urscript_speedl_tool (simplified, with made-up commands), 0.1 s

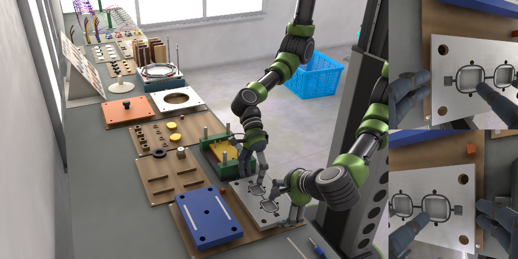R 162 684 832, -6 92 -38, -38 33 86, 62, tips 0 -40 145, 12 39 147, -12 39 147. L 214 685 689, -29 92 26, -26 -34 91, 61, tips 0 40 145, 12 -39 147, -12 -39 146. Base. Camera 737, -1 52 85, 100 3 0

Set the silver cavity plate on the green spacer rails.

right: speedl(in_tool([-0.002, 0.005, 0.012, 0.00, 0.00, 0.00]), a=5)
right: rq_move(129)
right: set_thumb([0.000, 0.000, 0.000])
right: set_index([0.000, 0.000, 0.000])
right: set_middle([0.000, 0.000, 0.000])
left: speedl(in_tool([-0.004, -0.004, 0.013, 0.00, 0.00, 0.00]), a=5)
left: rq_move(130)
left: set_thumb([0.000, 0.000, 0.000])
left: set_index([0.000, 0.000, 0.000])
left: set_middle([0.000, 0.000, 0.000])
set_base([0.000, 0.000, 0.00])
